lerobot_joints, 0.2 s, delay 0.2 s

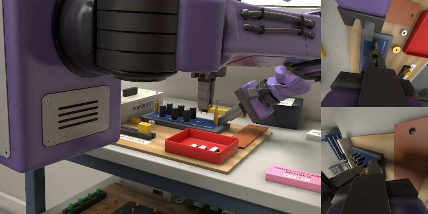R joints 89 30 70 58 -3 -74 19, 615 -84 37, -8 78 -62, 7 -62 -78, 0. L joints 109 -7 55 52 -25 -90 -9, 582 -41 77, 1 0 -100, -99 -11 -1, 15. Torso joints 679. Base. Camera -258 -519 288, 78 58 -23, 61 -79 5
{"right_j1.pos": 89.4, "right_j2.pos": 29.5, "right_j3.pos": 69.6, "right_j4.pos": 58.0, "right_j5.pos": -3.4, "right_j6.pos": -74.2, "right_j7.pos": 19.0, "right_grip.pos": 0, "left_j1.pos": 108.7, "left_j2.pos": -7.3, "left_j3.pos": 55.2, "left_j4.pos": 51.5, "left_j5.pos": -25.4, "left_j6.pos": -89.6, "left_j7.pos": -9.3, "left_grip.pos": 16, "t1.pos": 679.4, "forward.pos": 0.0, "left.pos": 0.0, "turn_left.pos": 0.0}

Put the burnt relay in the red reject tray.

{"right_j1.pos": 88.5, "right_j2.pos": 28.5, "right_j3.pos": 68.9, "right_j4.pos": 57.0, "right_j5.pos": -4.4, "right_j6.pos": -73.6, "right_j7.pos": 18.5, "right_grip.pos": 0, "left_j1.pos": 115.6, "left_j2.pos": -3.9, "left_j3.pos": 57.1, "left_j4.pos": 62.5, "left_j5.pos": -24.0, "left_j6.pos": -89.5, "left_j7.pos": -3.9, "left_grip.pos": 0, "t1.pos": 677.7, "forward.pos": 0.2, "left.pos": 0.0, "turn_left.pos": 0.0}
